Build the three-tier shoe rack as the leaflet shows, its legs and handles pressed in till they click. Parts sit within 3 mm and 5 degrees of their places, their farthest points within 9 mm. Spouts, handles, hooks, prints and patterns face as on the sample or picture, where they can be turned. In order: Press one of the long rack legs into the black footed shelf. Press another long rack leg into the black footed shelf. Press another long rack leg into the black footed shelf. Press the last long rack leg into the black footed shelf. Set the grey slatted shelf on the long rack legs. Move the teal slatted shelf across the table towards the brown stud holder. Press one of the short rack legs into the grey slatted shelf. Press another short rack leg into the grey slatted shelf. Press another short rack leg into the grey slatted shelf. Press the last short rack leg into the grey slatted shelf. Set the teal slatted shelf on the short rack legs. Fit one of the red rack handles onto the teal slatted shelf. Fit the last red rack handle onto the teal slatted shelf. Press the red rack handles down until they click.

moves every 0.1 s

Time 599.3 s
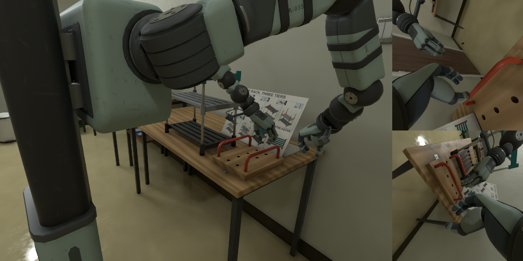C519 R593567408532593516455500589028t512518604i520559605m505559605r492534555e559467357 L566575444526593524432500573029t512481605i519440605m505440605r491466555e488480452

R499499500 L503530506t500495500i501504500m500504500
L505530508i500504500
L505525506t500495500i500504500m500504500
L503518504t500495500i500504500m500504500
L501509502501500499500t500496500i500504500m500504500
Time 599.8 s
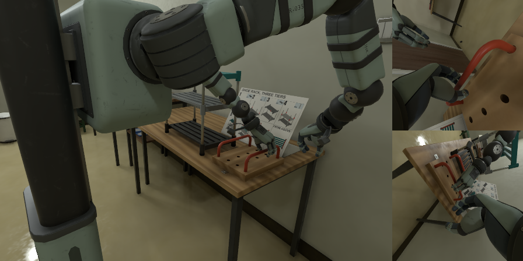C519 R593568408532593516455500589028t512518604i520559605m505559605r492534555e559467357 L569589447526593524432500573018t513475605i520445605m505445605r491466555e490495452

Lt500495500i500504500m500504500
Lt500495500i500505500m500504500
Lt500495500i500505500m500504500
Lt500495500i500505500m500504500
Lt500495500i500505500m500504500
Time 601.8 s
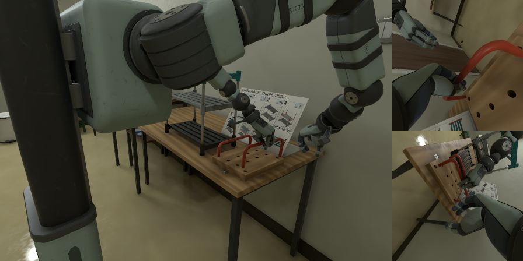C519 R593567408532593516455500589028t512518604i520559605m505559605r492534555e559467357 L569580448527593525431500573000t512463604i521457606m505456604r491465549e489486453

R491500510 L494463504
R484501520 L491455507r500499499e488466508
R476502530 L489450510499499500500e484463508
R470502537 L488449511
R467503540 L489448511500499500500
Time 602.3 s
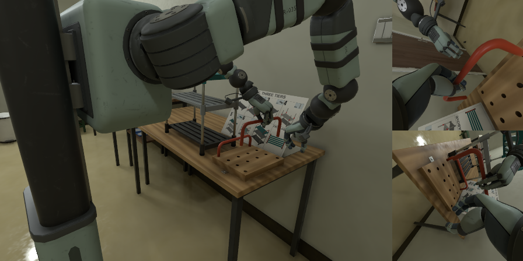C519 R584569420532593516455500589028t512518604i520559605m505559605r492534555e555467365 L565557452527593525431501572000t512463604i521457606m506456604r491464547e482467455

R467503542 L489448510
R467503542e487506527 L489448509500499501500
R467503542500500500500 L489449509500499501500
R466503543 L489447510
R467503543 L488449510500499500500
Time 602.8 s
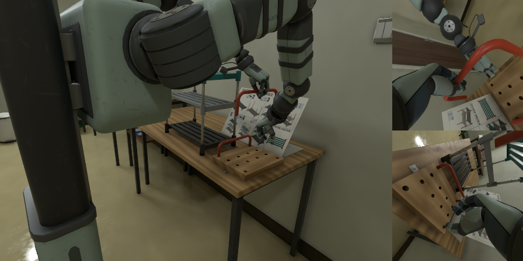C519 R567571442532593516455500589028t512518604i520559605m505559605r492534555e547468380 L560530457526593525430500571000t512463604i521457606m506456604r491464547e471449454

R466503543 L489447511
R467504543 L489448510500499500500
R468503541 L489448510500499500500
R471503537 L489449511500499500500
R475502532 L486451513500499500500
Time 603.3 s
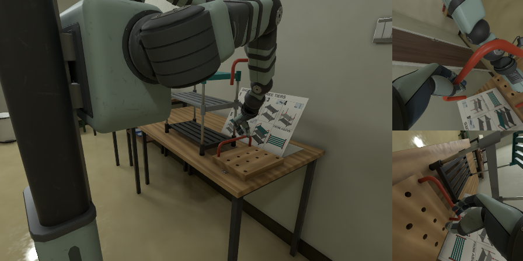C519 R550573465532593516455500589028t512518604i520559605m505559605r492534555e536474393 L554502464525593526428500570000t512463604i521457606m506456604r491464547e459438452

R478502527e491516512 L482454518500499500500t502491497i497507497
R482501521e498515506 L475464525500498501500
R487501516e501514503 L470473531
R494500508 L466485534500499500500
L465493536
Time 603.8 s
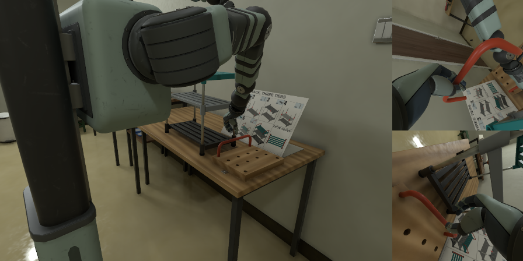C519 R542574476532593516455500589028t512518604i520559605m505559605r492534555e533480397 L541485478524593526427500568000t512463604i519457605m506457604r491464547e446434456

R500499499 L466498533500499500500
L470499529
L475499524
L481499519500499500500
L489499510
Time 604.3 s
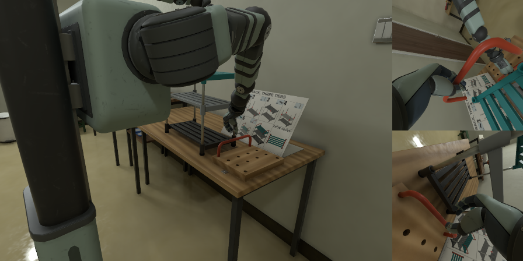C519 R542574476532593516455500589028t512518604i520559605m505559605r492534555e533480397 L526485494524593526426501567000t512463604i519457605m506457604r491464547e436435461

L496499502
L500499498501500501500
hold
hold
hold
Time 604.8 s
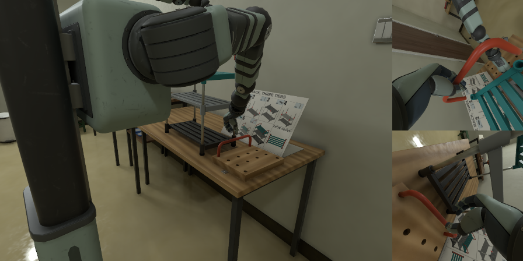C519 R542574476532593516455500589028t512518604i520559605m505559605r492534555e533480397 L525485495524593527426500567000t512463604i519457605m506457604r491464547e436435462

hold
hold
hold
R501499497 L501499496
hold
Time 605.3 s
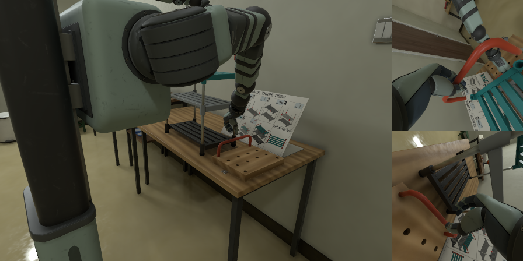C519 R542574476532593516455500589028t512518604i520559605m505559605r492534555e533479397 L525485494523594527426500567000t512463604i519457605m506457604r491464547e436435461

hold
hold
R505509502
R510519505i500498500m500499500
R512526506t500504500i500495500m500495500
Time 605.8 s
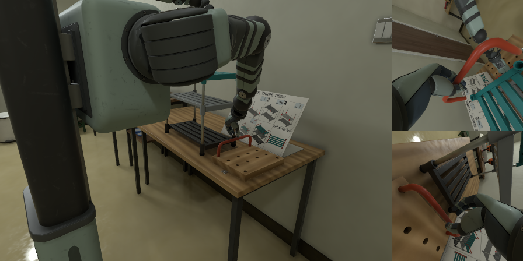C519 R545580478532593516455500589027t512519604i520558605m505559605r492534555e534485398 L525485494524593527425500567000t512463604i519457605m506457604r491464547e436435461

R511525505
R508522502t500505500i500495500m500495500
R505517501t500504500i500495500m500495500
R503508500t500504500i500495500m500495500
Rt500504500i500495500m500495500
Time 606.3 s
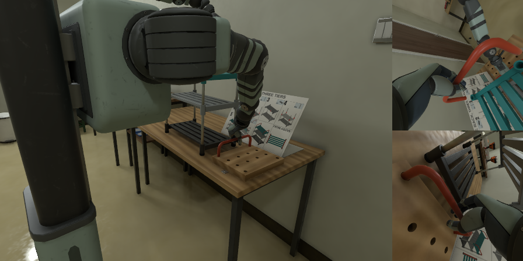C519 R549589479532593516454500589013t513525604i520551605m505551605r492534555e534497398 L525485494524593527425500567000t512463604i519457605m506457604r491464547e436435461

Rt500504500i500495500m500495500
Rt500505500i500495500m500495500
Rt500505500i499495500m500495500
Rt500505500i499494500m500495500
Rt500505500m500496500
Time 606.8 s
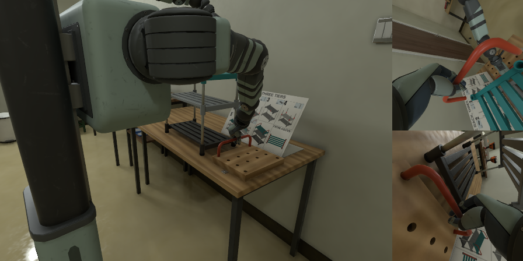C519 R549589479532593516454500589000t513531605i520544606m505544605r492534555e534497398 L525485494524593527425500567000t512463604i519457605m506457604r491464547e436435461

Rt500505500
Rt500505500
Rt500503499i500496499m500498499
Rt501507497i499494498m500496498r500500498
Rt501509495i498493497m500496497
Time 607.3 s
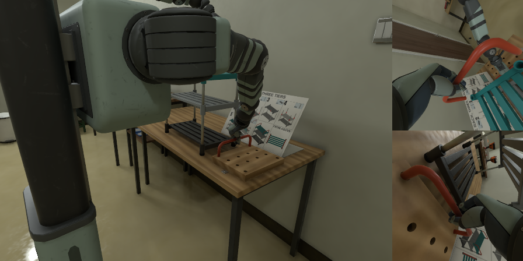C519 R549589479532593516455500589000t513534604i520541605m505541605r492534554e534497398 L525485494523593527425500567000t512463604i519457605m506457604r491464547e436435461

Rt501509496r500500497
R499498499t501510497i498494498m499496498 L499499498t501491497i499506498
R498495500r500500498
R498491500r500500498 L498499499
R499487499r500500498 L498499500
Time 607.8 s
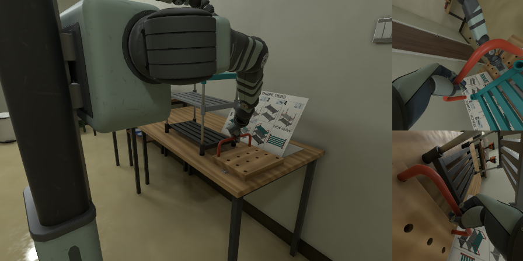C519 R548586480532593516455500589000t513535604i520541605m505540604r492534551e534496399 L525485495524593527425500567000t512463604i520457606m506457604r491464547e436435461

R500483498r500500498 L498499500
R500479498r500500498 L498499499
R500474497r500500498 L498499499
R502469495 L498499499
R506462486 L497499499
